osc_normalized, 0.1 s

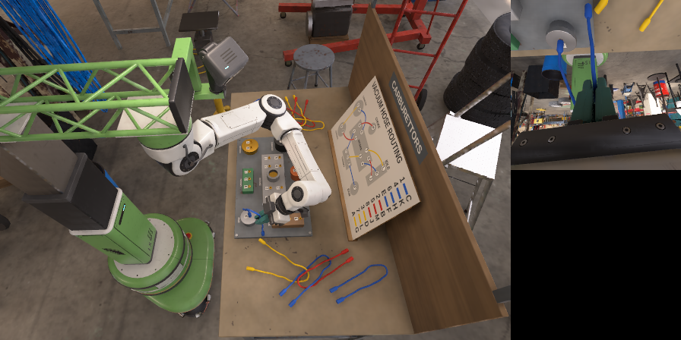R 548 -81 181, -64 -2 -77, 13 -99 -8, 8. Base. Camera 592 -493 1125, -5 55 -84, 100 0 -7

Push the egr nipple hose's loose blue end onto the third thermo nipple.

[0.012, 0.006, -0.024, -0.007, 0.002, 0.006, 0.05, 0.000, 0.000, 0.000]
